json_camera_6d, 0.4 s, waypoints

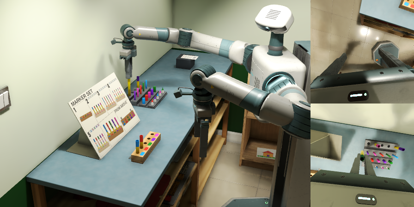R -150 -158 2304, 0 90 44, 36 -41 84, 15. L 162 144 1456, 1 90 43, -4 -43 90, 128. Base. Camera 1836, 0 -90 -43
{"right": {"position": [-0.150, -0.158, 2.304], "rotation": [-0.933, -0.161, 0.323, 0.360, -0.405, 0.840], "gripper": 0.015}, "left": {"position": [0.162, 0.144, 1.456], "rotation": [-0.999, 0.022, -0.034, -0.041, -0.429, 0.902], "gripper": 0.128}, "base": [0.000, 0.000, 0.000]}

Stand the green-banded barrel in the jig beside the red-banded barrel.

{"right": {"position": [-0.103, -0.082, 2.162], "rotation": [-0.933, -0.150, 0.327, 0.360, -0.402, 0.842], "gripper": 0.000}, "left": {"position": [0.162, 0.144, 1.456], "rotation": [-0.999, 0.021, -0.035, -0.041, -0.429, 0.903], "gripper": 0.128}, "base": [0.000, 0.000, 0.000]}
